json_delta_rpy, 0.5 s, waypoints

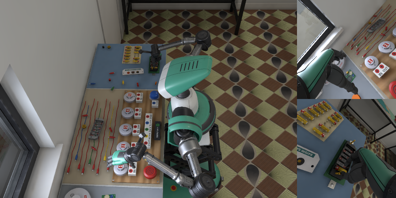R 244 -548 49, 0 14 -99, -1 -99 -14, 8, tips 15 30 125, 16 63 126, 7 42 71, -10 41 63, -22 39 58. L 359 375 245, 0 0 -100, -97 26 0, 96, tips 15 12 123, 21 -106 124, 4 -106 125, -13 -107 122, -28 -104 102. Base. Camera 144 1052 1563, 6 -64 -77, -100 -6 -4

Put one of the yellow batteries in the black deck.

{"right": {"position": {"x": 6.2, "y": -0.1, "z": -2.8}, "rotation": {"roll": 0.0, "pitch": -0.1, "yaw": 0.1}, "grip": 0.00, "thumb": {"thumb_x": 0.1, "thumb_y": 7.6, "thumb_z": 0.0}, "index": {"index_x": 1.0, "index_y": -8.9, "index_z": 0.2}, "middle": {"middle_x": 0.0, "middle_y": 2.0, "middle_z": 4.0}, "ring": {"ring_x": 0.0, "ring_y": -1.0, "ring_z": 3.0}, "little": {"little_x": 0.9, "little_y": -0.7, "little_z": 2.1}}, "left": {"position": {"x": -0.6, "y": 0.1, "z": 0.2}}, "base": {"forward": -0.1, "left": 0.1, "turn_left": 0.0}}
